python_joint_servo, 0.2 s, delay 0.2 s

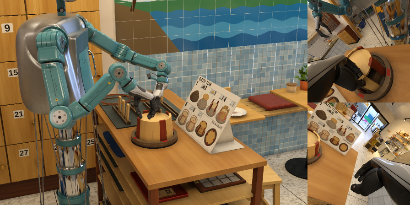R joints 8 25 -1 130 26 -95 11, 404 -264 263, 0 1 -100, 99 14 0, 19, tips 15 30 125, 21 64 126, 4 64 125. L joints 48 33 -60 72 90 -71 -79, 444 163 133, 2 2 -100, 20 98 3, 10, tips 15 -35 125, 21 -59 126, 3 -60 126. Torso joints 499. Base. Camera 507 -1808 864, -4 94 -33, 100 4 -1
right.servo_j([0.139, 0.431, -0.023, 2.271, 0.446, -1.657, 0.188])
right.gripper.move(0.019)
right.move_thumb(0.015, 0.030, 0.125)
right.move_index(0.021, 0.064, 0.126)
right.move_middle(0.004, 0.064, 0.125)
left.servo_j([0.834, 0.570, -1.046, 1.256, 1.571, -1.239, -1.371])
left.gripper.move(0.010)
left.move_thumb(0.015, -0.035, 0.125)
left.move_index(0.021, -0.059, 0.126)
left.move_middle(0.003, -0.060, 0.126)
torso.move(0.499)
base.move(0.000, 0.000, 0.000)

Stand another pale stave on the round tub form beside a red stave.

right.gripper.move(0.020)
right.move_thumb(0.015, 0.029, 0.125)
left.gripper.move(0.021)
left.move_thumb(0.015, -0.029, 0.125)
left.move_index(0.021, -0.064, 0.126)
left.move_middle(0.003, -0.065, 0.126)
